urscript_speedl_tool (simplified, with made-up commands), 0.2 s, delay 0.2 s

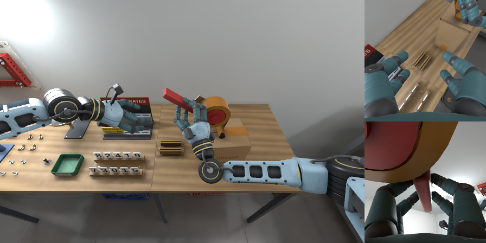R 14 365 400, -31 -29 91, -68 73 0, 15, tips 19 -17 130, 19 14 129, -19 16 130, -19 -15 131. L -149 406 385, 61 66 44, 59 1 -81, 55, tips 19 36 131, 19 -36 131, -19 -36 131, -19 36 131. Base. Head 0 48. Camera 750, 0 74 67, 100 0 0

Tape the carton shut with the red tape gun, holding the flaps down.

right: speedl(in_tool([-0.057, 0.114, 0.016, -0.11, -0.01, -0.28]), a=5)
right: rq_move(254)
right: set_thumb([0.000, 0.000, 0.000])
right: set_index([0.000, 0.000, 0.000])
right: set_middle([0.000, 0.000, 0.000])
right: set_ring([0.000, 0.000, 0.000])
left: speedl(in_tool([-0.079, -0.119, -0.174, 0.17, 0.02, -0.11]), a=5)
left: rq_move(149)
left: set_thumb([0.000, 0.010, 0.000])
left: set_index([0.000, -0.017, 0.002])
left: set_middle([0.000, -0.016, 0.002])
left: set_ring([0.000, 0.016, 0.002])
set_base([0.000, 0.000, 0.00])
set_head([0.00, 0.00])
